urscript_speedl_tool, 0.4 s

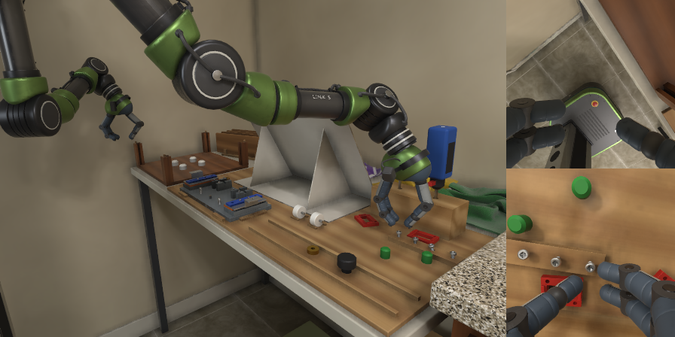R 290 307 646, 0 100 0, -76 0 65, 13, tips 0 -16 146, 12 15 146, -12 15 147. L -451 207 1145, 0 100 0, 99 0 -11, 40, tips 0 29 129, 12 -28 131, -12 -28 131. Base. Camera 366, -1 28 96, 100 5 0

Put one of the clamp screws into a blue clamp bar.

speedl(in_tool([0.001, -0.001, 0.047, 0.00, 0.00, 0.00]), a=5) # right
rq_move(227) # right
set_thumb([0.000, 0.000, 0.000]) # right
set_index([0.000, 0.000, 0.000]) # right
set_middle([0.000, 0.000, 0.000]) # right
speedl(in_tool([0.000, 0.000, 0.000, 0.00, 0.00, 0.00]), a=5) # left
rq_move(175) # left
set_thumb([0.000, 0.000, 0.000]) # left
set_index([0.000, 0.000, 0.000]) # left
set_middle([0.000, 0.000, 0.000]) # left
set_base([0.000, 0.000, 0.000])
